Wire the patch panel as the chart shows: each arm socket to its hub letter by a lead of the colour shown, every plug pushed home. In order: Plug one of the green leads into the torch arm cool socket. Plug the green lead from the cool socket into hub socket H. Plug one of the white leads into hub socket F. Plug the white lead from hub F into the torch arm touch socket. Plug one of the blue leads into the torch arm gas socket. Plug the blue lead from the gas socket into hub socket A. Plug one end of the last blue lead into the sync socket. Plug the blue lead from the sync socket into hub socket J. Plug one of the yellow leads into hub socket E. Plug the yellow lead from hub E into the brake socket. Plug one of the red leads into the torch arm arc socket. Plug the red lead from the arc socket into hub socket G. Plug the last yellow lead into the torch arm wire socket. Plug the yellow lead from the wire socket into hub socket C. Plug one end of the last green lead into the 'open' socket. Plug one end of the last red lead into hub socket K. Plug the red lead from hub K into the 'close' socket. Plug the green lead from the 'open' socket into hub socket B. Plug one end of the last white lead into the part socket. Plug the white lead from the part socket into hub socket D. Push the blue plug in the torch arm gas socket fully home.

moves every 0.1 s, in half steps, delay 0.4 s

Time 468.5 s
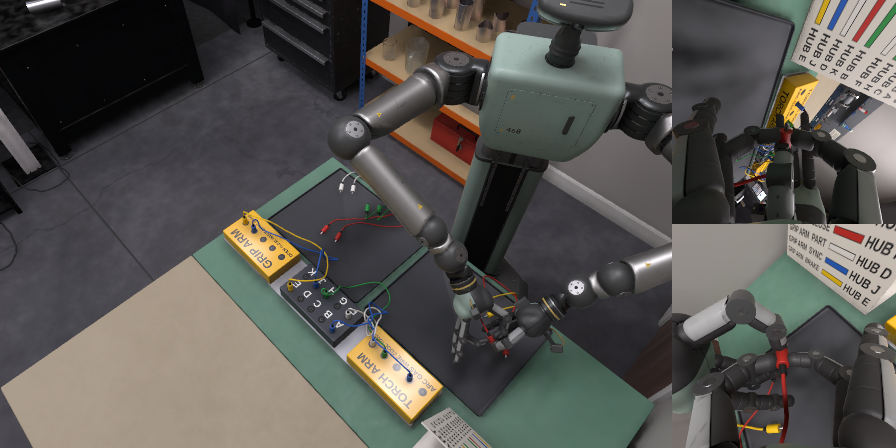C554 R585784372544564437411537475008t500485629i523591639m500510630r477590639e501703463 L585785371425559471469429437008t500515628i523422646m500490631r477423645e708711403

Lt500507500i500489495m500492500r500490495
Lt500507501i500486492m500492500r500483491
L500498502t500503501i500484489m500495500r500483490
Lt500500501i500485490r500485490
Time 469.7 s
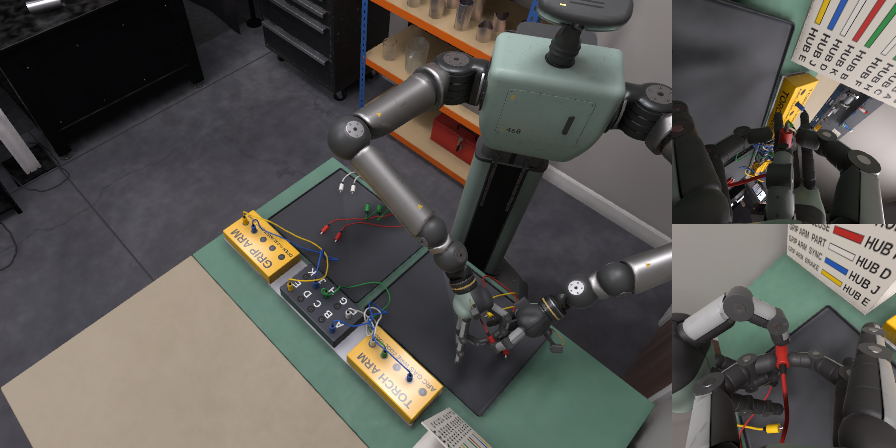C554 R585784372544564437411537475008t500485629i523590640m500510631r477579645e501703463 L585785370425559471469429437023t500521629i523399630m500480631r477399630e708712403

R495492513 L537478507
R489486520500502498500 L550474508504498501500
R483484510511514490500 L537488509521486499500
R481488493525528481500 L514508510538472495500
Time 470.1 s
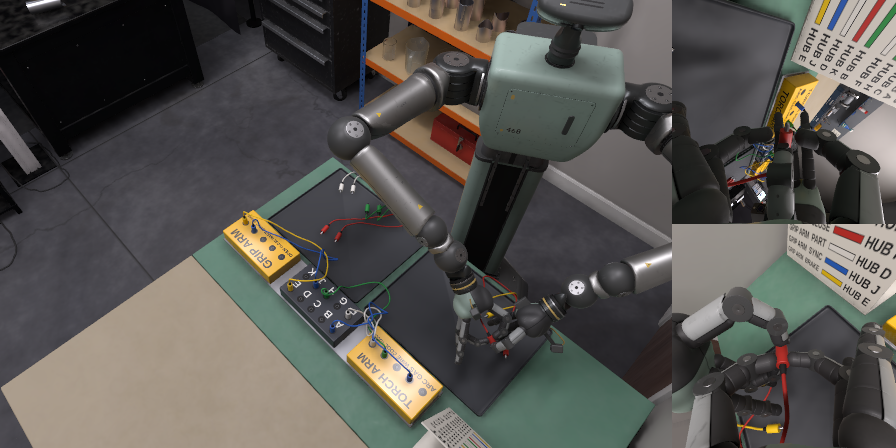C554 R585784372544564437411537475008t500485629i523590640m500510631r477579645e501703463 L586784371425559471469429437023t500521629i523398629m500480631r477398629e710711403

R472492481535540473500e509488490 L504522507554460490500e463486483
R466492478538548468500e509488490 L504528507562450488500e452484478
R466488478541554467500 L506528510565442487500e447490479
R468486480541556467500 L508526510561436486500e443496480
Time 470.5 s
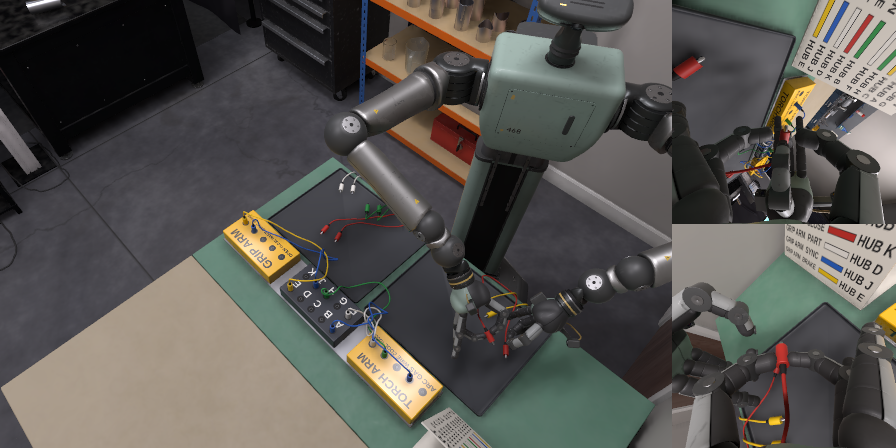C554 R582781374543565437411543484008t500485629i523590640m500510631r477579645e499702465 L594781372427563472473437427023t500521629i523398629m500480631r477398629e715708405

R468490480538556468500 L510526511556432482500e437498481
R468496480538558470500 L508526510552432482500e430500481
R468500478538560472500 L506526510548430481500e426504484
R468502478537562474500 L508528508544426478500e423506488
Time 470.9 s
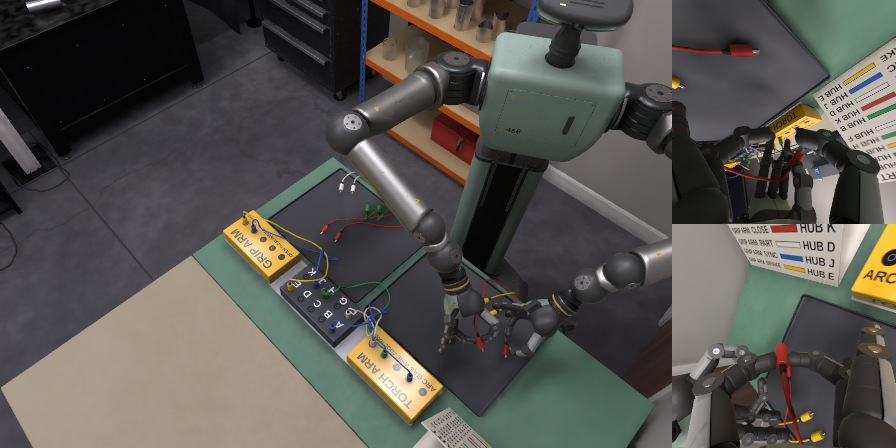C554 R575780369537573443427561531008t500485629i523590640m500510631r477579645e501700463 L595788373444580479505478403023t500521629i523398629m500480631r477398629e705706401

R468500478535562475500 L508528508539424476500
R468500478533564475500 L508528510533424473500
R468500480532564477500 L508524510527430474500
R468500480530566478500 L506520508518440478500e426492501
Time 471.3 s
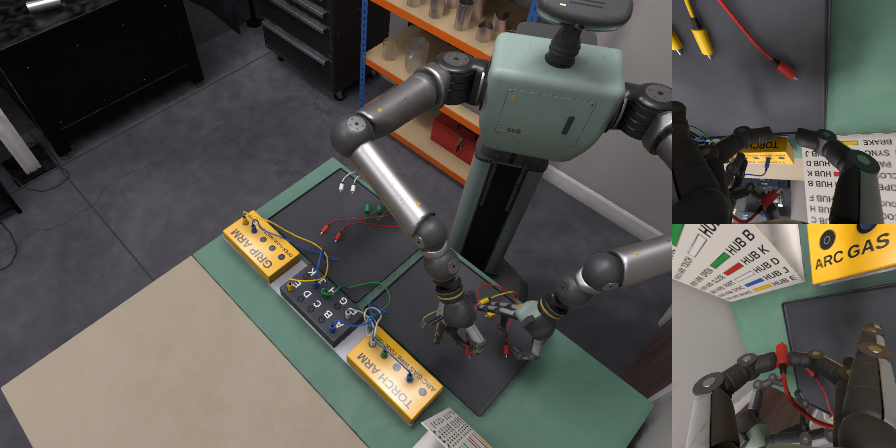C554 R567780364531581450465558573008t500485629i523590640m500510631r477579645e504700459 L598795375465593489554510416023t500521629i523398629m500480631r477398629e691707399

R470500478529568482500 L507516506512456482500e440484502
R470500478529568482500 L505508503507472489500e460490503
R471500477527568484500 L505504503503486495500
R471500477524568485500 L504500501500496498500
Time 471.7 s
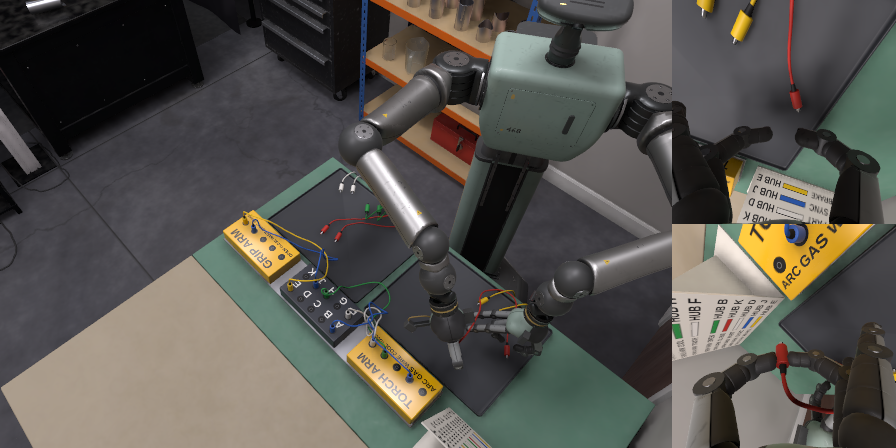C554 R559781359525588458515539591008t500485629i523590640m500510631r477579645e509702454 L600801377487599498591511460023t500521629i523398629m500480631r477398629e675708398

R470506478524570487500
R470514480521566491500t500519487i500499500m500471477
R479538487516550494500
R487558493509532496500
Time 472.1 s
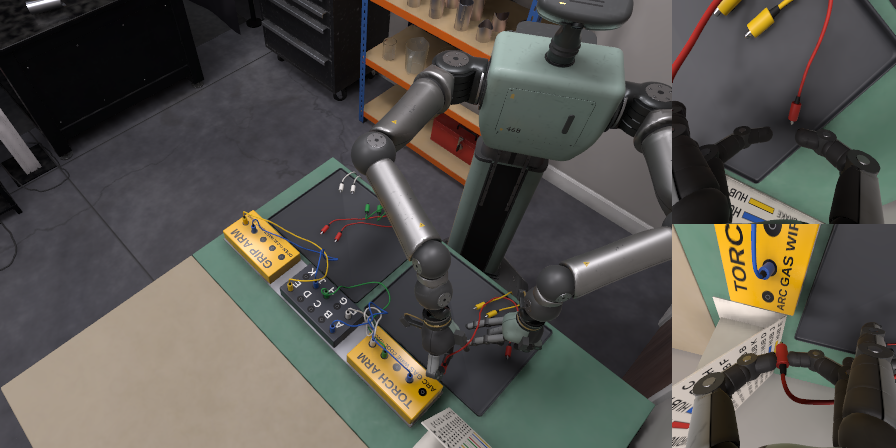C554 R552781354517593467564515575008t500485629i523590640m500510631r477579645e519703447 L601803378495600501597505478023t500521629i523398629m500480631r477398629e670707399

R493554496504518499500i500496502
R494534499502512500500i500494503
R498514501i500494503
Ri500495503
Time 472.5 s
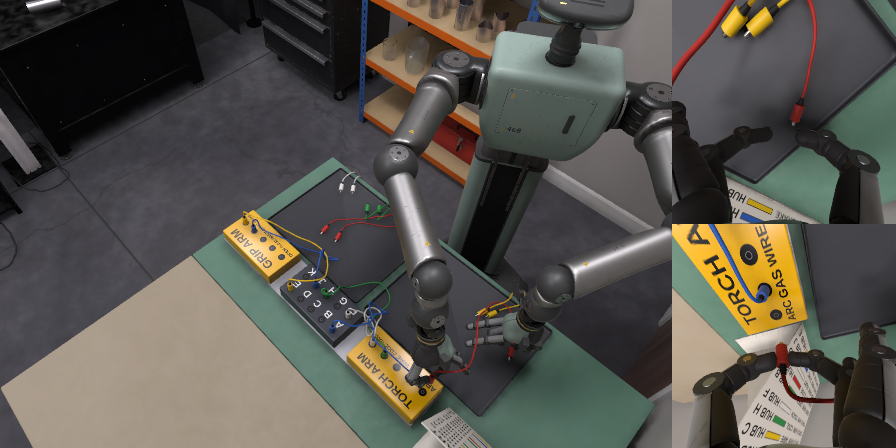C554 R546788350512596474591500543008t500485629i523588640m500510631r477579645e530708441 L601803377495600501597505478023t500521629i523398629m500480631r477398629e670707399

Ri500495502
hold
hold
hold
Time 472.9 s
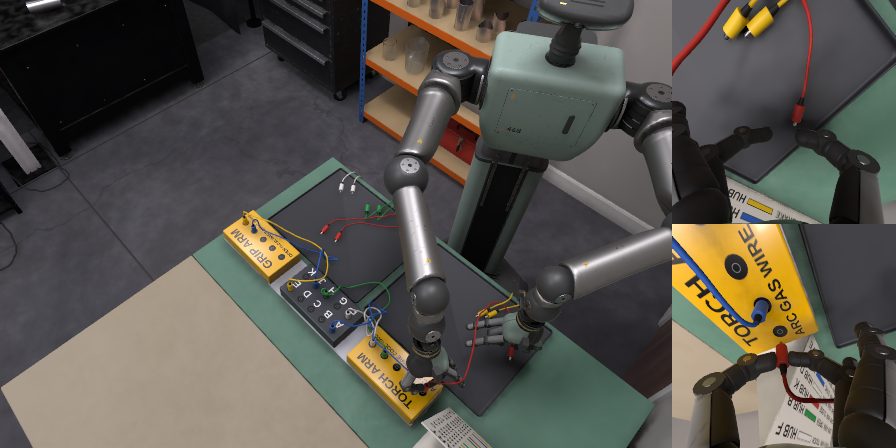C554 R545795349510596475593499536008t500485629i523582643m500510631r477579645e533710439 L601803377495600501597505478023t500521629i523398629m500480631r477398629e670707399

R502498507
hold
hold
hold
hold
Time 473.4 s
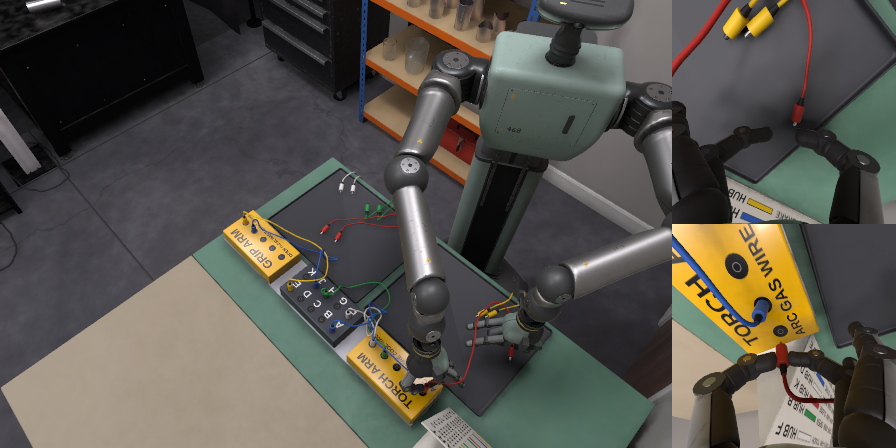C554 R545795349510596475593500536008t500485629i523578645m500510631r477579645e532710439 L601803377495600501597505478023t500521629i523398629m500480631r477398629e670707399

hold
hold
hold
hold
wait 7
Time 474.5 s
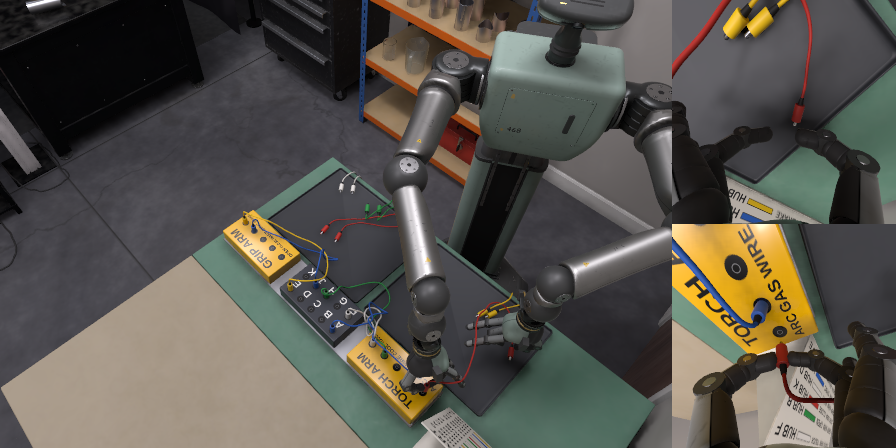C554 R545795349510596475593500536008t500485629i523578645m500510631r477579645e532710440 L601803377495600501597505478023t500521629i523398629m500480631r477398629e670707399

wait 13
R501500504 L501500502500502500500
R499508506507500496500 L509514498500508500500
R496514507512500493500 L516532492500514500500
R501512506509500496500 L519548490500514500500
R503510505 L514550493500512500500
R502510507500502500500e522514495 L508540500
R502508509 L501528502
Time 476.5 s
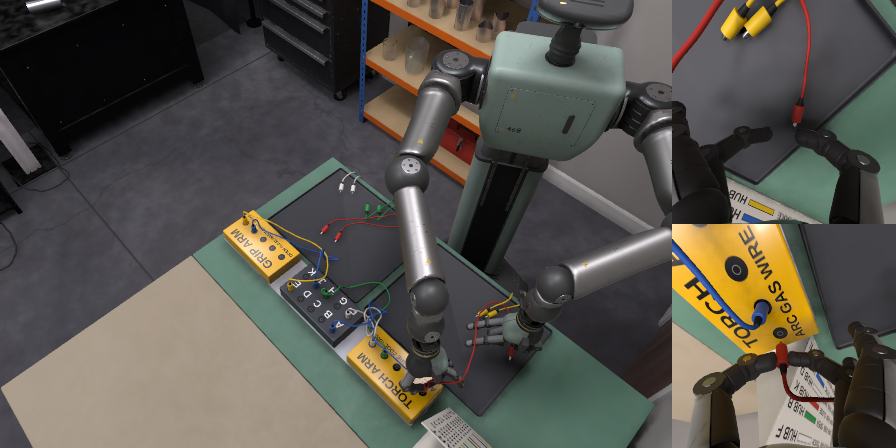C554 R544796349512597479593496536008t500485629i523578645m500510631r477579645e540711436 L601805377495600501596505474023t500521629i523398629m500480631r477398629e671708399

R498506510 L499518504
R501510506
hold
hold
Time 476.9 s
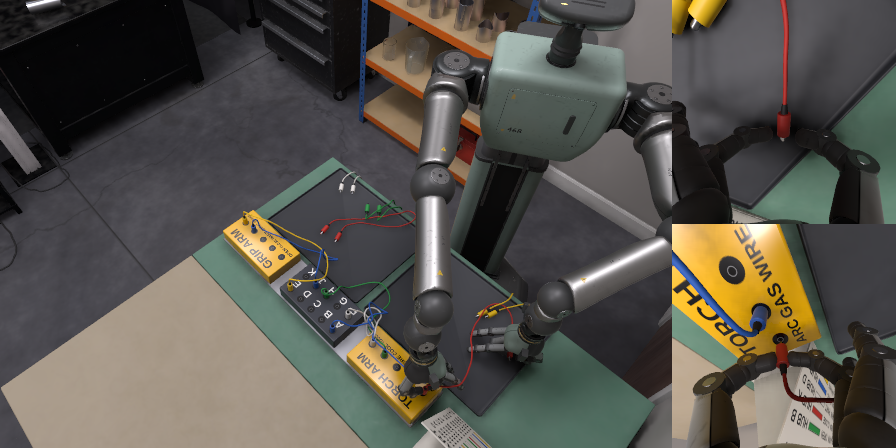C554 R545799349513597481593494535008t500485629i523578645m500510631r477579645e546713435 L604814375496600502594505467023t500521629i523398629m500480631r477398629e670713399

hold
hold
hold
hold
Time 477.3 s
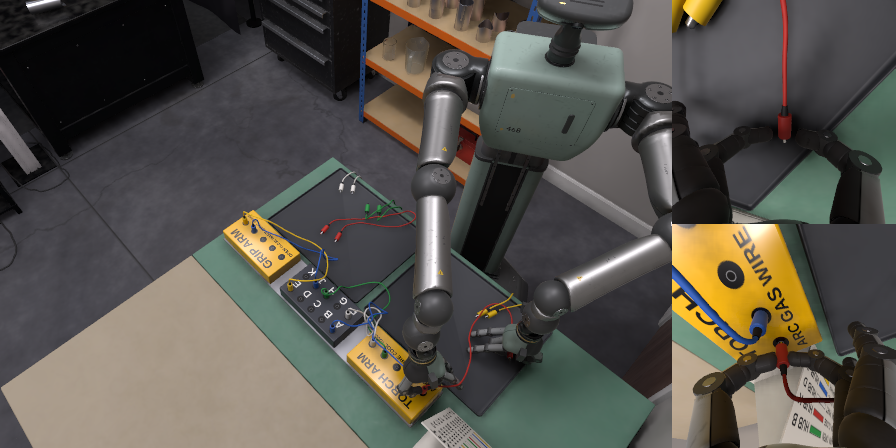C554 R544800349513597481593494535008t500485629i523578645m500510631r477579645e548714434 L604814375497600501594503467023t500521628i523398629m500480631r477398629e668713399

R502512507 Lt500499502
R502518509
R502522509
R502526507
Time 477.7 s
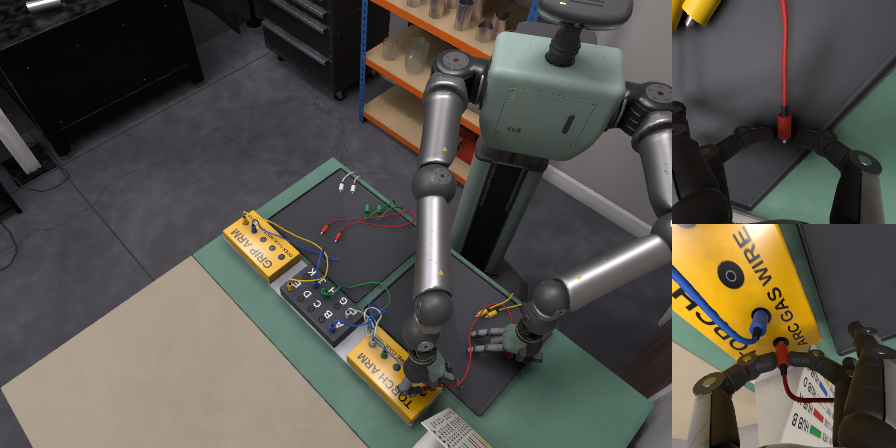C554 R544800349513597481593494535008t500485629i523578645m500510631r477579645e548714434 L604814375497600501594503467023t500521628i523398629m500480631r477398629e668713399

R502524507
hold
R502508507 L501516504503502505500t500498501
R502500507e483494504
